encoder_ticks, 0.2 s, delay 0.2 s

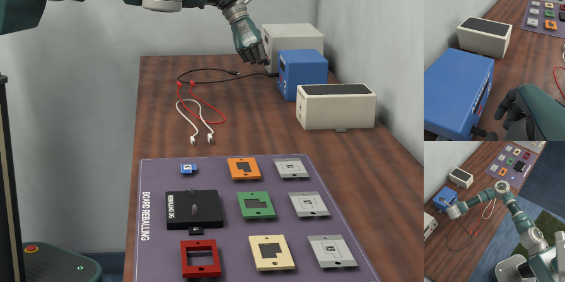R joints 115 92 -123 97 -127 96 -18, 390 -635 80, 40 -30 -87, -80 -57 -17, 9, tips 18 30 106, 18 64 108, 7 43 73, -10 41 63, -22 40 57. Torso joints 676. Base. Camera -1244 -1471 536, 79 49 -35, 53 -85 0
3355,3098,645,3151,602,3137,1846,9,18,30,106,18,64,108,7,43,73,-10,41,63,-22,40,57,676,0,0,2048

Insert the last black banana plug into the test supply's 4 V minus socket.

3355,3095,647,3153,604,3141,1849,9,18,30,106,18,64,108,6,43,74,-10,41,65,-22,40,59,676,0,0,2048
